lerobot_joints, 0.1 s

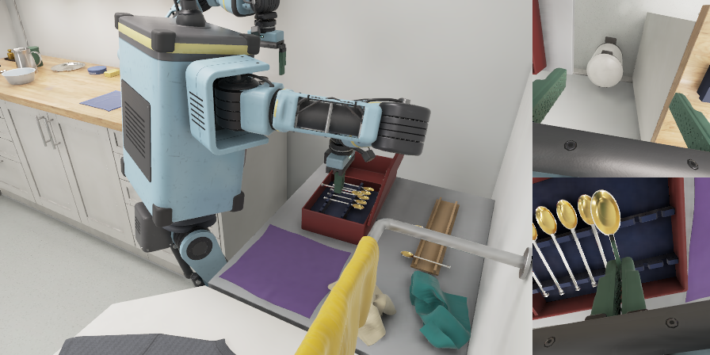R joints 97 56 -112 127 74 -72 -45, 327 -241 124, 0 0 -100, -87 -49 0, 4. L joints 133 41 -101 122 -63 87 -78, 331 153 387, 0 0 -100, -41 91 0, 110. Torso joints 510. Base. Camera -370 -987 750, 45 74 -50, 85 -53 -2
{"right_j1.pos": 97.3, "right_j2.pos": 55.8, "right_j3.pos": -111.9, "right_j4.pos": 127.4, "right_j5.pos": 74.0, "right_j6.pos": -72.3, "right_j7.pos": -45.1, "right_grip.pos": 3, "left_j1.pos": 132.7, "left_j2.pos": 41.0, "left_j3.pos": -100.6, "left_j4.pos": 121.9, "left_j5.pos": -62.8, "left_j6.pos": 87.1, "left_j7.pos": -77.9, "left_grip.pos": 100, "t1.pos": 510.1, "forward.pos": 0.0, "left.pos": 0.0, "turn_left.pos": 0.0}

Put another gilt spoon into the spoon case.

{"right_j1.pos": 94.2, "right_j2.pos": 54.7, "right_j3.pos": -113.6, "right_j4.pos": 125.1, "right_j5.pos": 70.6, "right_j6.pos": -69.5, "right_j7.pos": -44.9, "right_grip.pos": 3, "left_j1.pos": 132.3, "left_j2.pos": 41.0, "left_j3.pos": -100.8, "left_j4.pos": 121.8, "left_j5.pos": -62.9, "left_j6.pos": 87.0, "left_j7.pos": -78.0, "left_grip.pos": 100, "t1.pos": 511.3, "forward.pos": 0.0, "left.pos": 0.0, "turn_left.pos": 0.0}
